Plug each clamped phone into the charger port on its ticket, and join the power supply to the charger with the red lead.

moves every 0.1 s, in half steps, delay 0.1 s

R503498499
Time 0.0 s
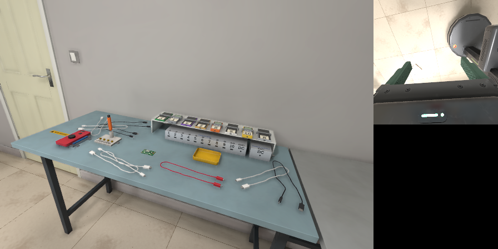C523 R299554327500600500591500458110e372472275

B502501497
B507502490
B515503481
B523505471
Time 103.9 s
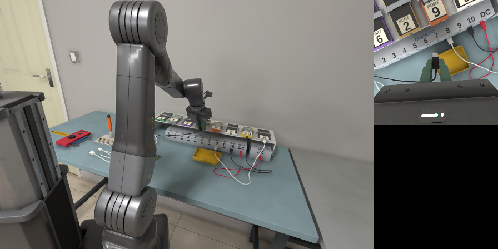C523 R526592452523592531580500440015e475490364

R584564465501470498500
R580564468501472498500
R572560475498474499500
R557554494498480499500
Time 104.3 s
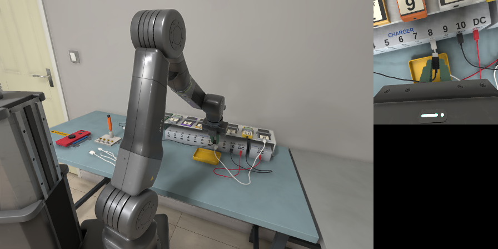C523 R544605445516592536590501457015e486493370

R541548513500488500500
R524536524501494498500
R513522523
R504510514
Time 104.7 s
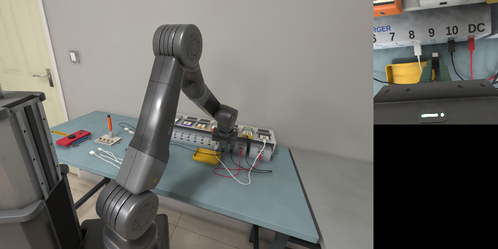C523 R553616447513592537594500467015e495499379

R501502503500500500500
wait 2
R498498499
hold
R496498498
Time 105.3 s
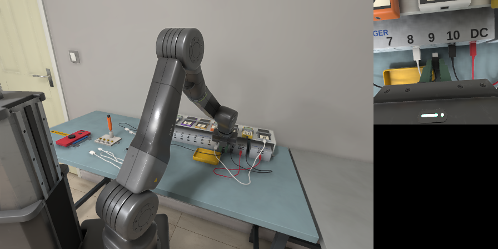C523 R554617449513592537594500467015e496500381

R496498498
R496498498
R498498499
hold
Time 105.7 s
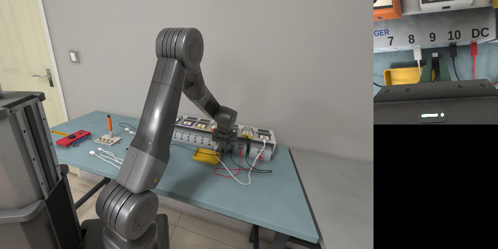C523 R553617449513592537594500467015e496500381

hold
R503502504
R504506509
R505506512
R503500511
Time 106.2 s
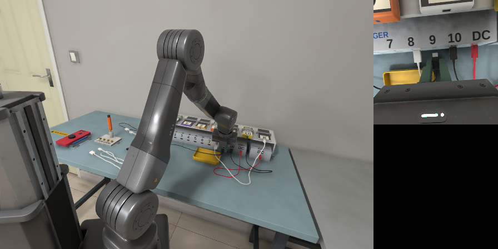C523 R554618451513592537594500467015e497501382

R502498508
R502498508
R504498509
R503498511
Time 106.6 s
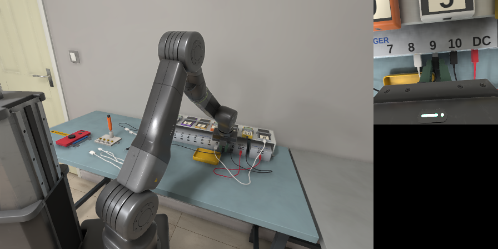C523 R555618453513592537594500467015e497501383

R505498516504500500500
R508498520505500498500
R508498520506500497500
hold
